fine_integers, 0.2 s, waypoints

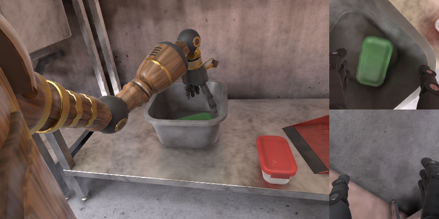R 579 -237 98, 0 0 -100, 0 100 0, 126, tips 0 -75 145, 23 74 147, 0 74 147, -23 74 147. L 635 492 174, 17 -3 -99, -15 -99 0, 126, tips 0 75 145, 23 -74 146, 0 -74 147, -23 -74 147. Camera 183 -57 572, 40 76 -51, 84 -53 -13
57888,-23656,9799,-1,-31410,8,12610,0,-7529,14510,2303,7362,14675,0,7362,14675,-2303,7361,14675,63475,49213,17355,31061,-2271,2667,12610,0,7540,14508,2303,-7397,14641,0,-7408,14684,-2303,-7411,14699

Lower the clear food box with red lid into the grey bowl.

57887,-23648,9802,0,-31414,2,12610,0,-7528,14510,2303,7360,14675,0,7360,14675,-2303,7360,14675,64901,45485,19703,31316,-520,2620,12610,0,7517,14517,2303,-7394,14713,0,-7397,14692,-2303,-7397,14708
